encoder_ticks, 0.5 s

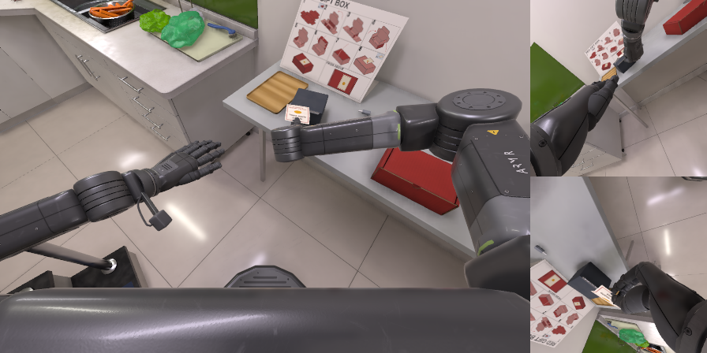R joints 81 23 -107 104 26 -82 -74, 545 -96 988, 98 -17 -6, -6 1 -100, 0, tips 15 41 124, 23 51 125, 5 51 125, -10 41 57, -21 41 52. L joints 16 70 -42 139 27 -40 39, 347 171 972, 25 -18 -95, -77 55 -31, 28, tips 55 -104 74, 26 -141 100, 4 -153 102, -17 -145 97, -40 -124 85. Torso joints 378. Base. Head 0 58. Camera 61 1 1456, 53 0 -85, 0 -100 0
2965,2309,827,3228,2343,1120,1209,0,15,41,124,23,51,125,5,51,125,-10,41,57,-21,41,52,2224,2847,1565,3632,2357,1588,2489,28,55,-104,74,26,-141,100,4,-153,102,-17,-145,97,-40,-124,85,378,0,0,2048,2048,2708

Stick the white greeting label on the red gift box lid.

2971,2339,811,3391,2319,1094,1204,0,17,60,116,21,41,121,5,41,120,-10,42,56,-21,41,51,2225,2847,1565,3632,2357,1588,2488,29,55,-104,74,27,-144,96,4,-153,102,-17,-144,98,-40,-125,84,378,0,0,2048,2048,2708
